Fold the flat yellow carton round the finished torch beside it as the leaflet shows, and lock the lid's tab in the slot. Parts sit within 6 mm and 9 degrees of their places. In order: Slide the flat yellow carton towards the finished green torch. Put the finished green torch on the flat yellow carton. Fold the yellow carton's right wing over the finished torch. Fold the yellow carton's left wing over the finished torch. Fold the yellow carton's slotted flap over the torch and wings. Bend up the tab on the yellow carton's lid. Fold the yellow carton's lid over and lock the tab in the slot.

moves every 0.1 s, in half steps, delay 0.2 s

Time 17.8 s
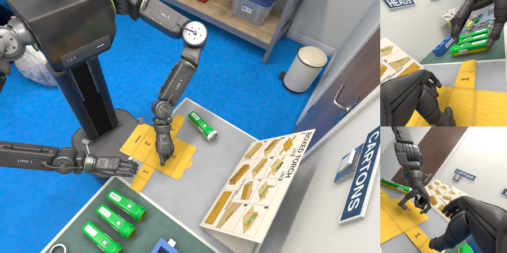C557 R461707338562578507579439488058t512504605i518575606m503574605r490575602l477573592e345666339 L487722354487598483472513595031t512490591i513431592m505463562r492466555l482467550e516646442

R471504594490498490500 L518498515506544484500
R470504597491498491500 L519498516506544484500
R470506597491498491500 L519498516507542483500
R472506596491498491500 L519498516507542483500
R475510586491500491500 L519500516507542483500
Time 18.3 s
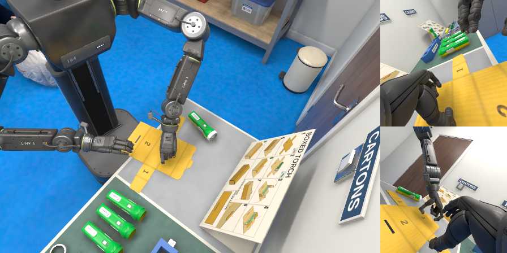C557 R454708360567574502574433494058t512504605i518575606m503574605r490575602l477573592e333682358 L492722357496600491509509599031t513491591i513430592m505463562r492466555l482467550e515632438

R478516574493500493500 L518500515506542484500
R486526554494498495500 L515502514504538485500
R492534535 L514506512505534487500e487488482
R498544518 L513518508505524489500
R501550509 L512532506
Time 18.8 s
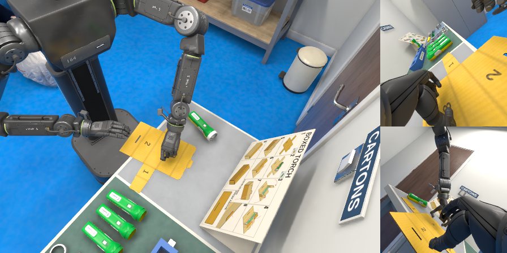C557 R450711374571571499571429498058t512504605i518575606m503574605r490575602l477573592e329688372 L496722360505600495536503593031t513491591i513430592m505463562r492466555l482467550e511624432

R502542503500500500500 L511536505
L504528502
L501516502
hold
L498502501500502500500
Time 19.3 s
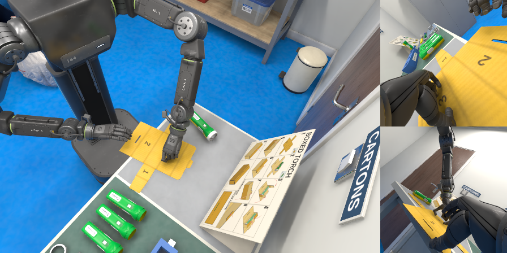C557 R450719375571571499571429498058t512504605i518575606m503574605r490575602l477573592e330691376 L498728360508600496544500590031t513491591i513430592m505463562r492466555l482467550e511628431

hold
hold
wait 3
R499500498
Lt499501500
hold
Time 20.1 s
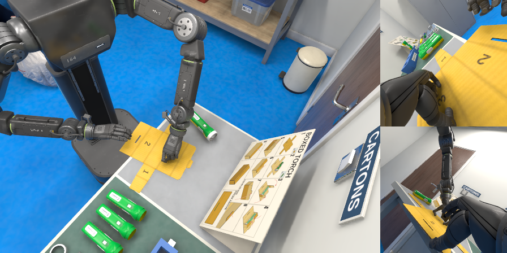C557 R450719375571571499571429498058t512504605i518575606m503574605r490575602l477573592e330691376 L498728360508600496544500590031t513491591i513431591m505463562r492466555l482467550e511629430

hold
R510514498
R523526491
R530528487
R530516487 Li500499501
R520492491
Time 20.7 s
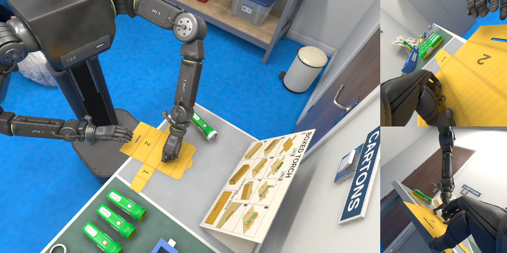C557 R452721374571571499571429498058t512504605i518575606m503574605r490575602l477573592e332692376 L498728360508600496544500590032t512491591i513431591m505463562r492466555l482467550e511629430

R512470496
R508446497
R509432496
R519416492t500501500 Lt501500500
R528406488t500501500
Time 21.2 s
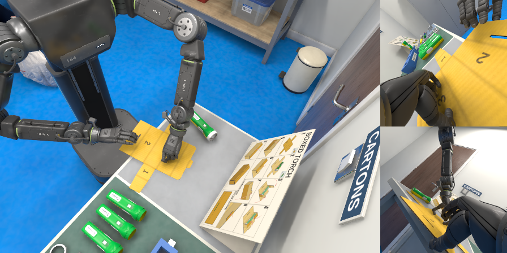C557 R456718372571571499571429498059t512503605i518575606m503574605r490575602l477573592e336692371 L498728360508600496544500590032t512491591i513431591m505463562r492466555l482467550e511629430

R541400481t500502500e541478430 Lt501499500
R550402477
R557410473 Li500498501
R557424473t500503500
R541448481
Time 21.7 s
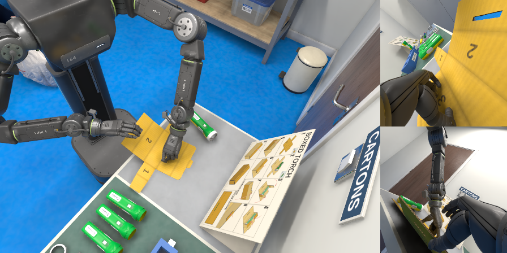C557 R464698368571571499571429498059t513503605i518575606m503574605r490575602l477574592e344688357 L498728360508600496544500590031t513491591i513431591m505463562r492466555l482467550e511629431

R517478493
R482518510t499503500
R456550524
R440578532 L498498501
R440594532 L498494501t499501500
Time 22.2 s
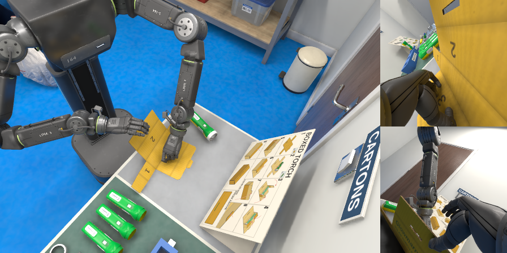C557 R470691365571571499571429498058t513504604i518575606m503574605r490575602l477574592e349686353 L498728360508600496544500590031t513490591i513431591m505463562r492466555l482467550e511629431

R448602527t499501500 L498488501
R461604520 L500480503
R473592514t500499500 L500470503i500501500
R482578513 L500460503i500501499
R487560509 L502446506
